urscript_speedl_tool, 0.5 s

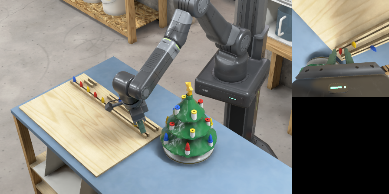R -72 1244 1364, 19 98 6, -26 -1 96, 26. Base. Camera 1298, -3 63 78, 100 4 0

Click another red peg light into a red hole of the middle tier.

speedl(in_tool([0.000, 0.000, 0.024, 0.01, 0.01, 0.00]), a=5)
rq_move(195)
set_base([0.000, 0.000, 0.000])
